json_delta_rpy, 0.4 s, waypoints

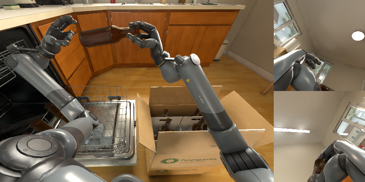R 503 222 903, -43 85 31, 78 18 60, 20, tips 17 24 124, 25 61 125, 6 62 124, -14 42 56. L 435 462 895, 15 -97 21, -76 -24 -60, 84, tips 16 3 123, 28 -97 125, 6 -97 125, -13 -40 66. Base. Head 24 42. Camera 127 34 993, 68 30 -67, 41 -91 0

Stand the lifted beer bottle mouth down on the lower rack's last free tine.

{"right": {"position": {"x": 0.2, "y": -0.3, "z": 1.0}, "rotation": {"roll": 0.4, "pitch": 0.1, "yaw": 0.0}, "grip": 0.06, "thumb": {"thumb_x": 2.5, "thumb_y": 33.0, "thumb_z": -12.0}, "index": {"index_x": -1.0, "index_y": -16.0, "index_z": -6.2}, "middle": {"middle_x": 0.0, "middle_y": -16.9, "middle_z": -7.8}, "ring": {"ring_x": 0.2, "ring_y": -0.4, "ring_z": 0.2}}, "left": {"position": {"x": 22.6, "y": -30.3, "z": -37.1}, "rotation": {"roll": -10.5, "pitch": -3.9, "yaw": -4.1}, "grip": 0.79, "thumb": {"thumb_x": 0.0, "thumb_y": -5.0, "thumb_z": 0.0}, "index": {"index_x": -0.5, "index_y": 4.5, "index_z": 0.0}, "middle": {"middle_x": 0.0, "middle_y": 5.5, "middle_z": 0.0}, "ring": {"ring_x": 0.0, "ring_y": 0.0, "ring_z": 0.1}}, "head": {"pan": -0.1, "tilt": 0.2}}
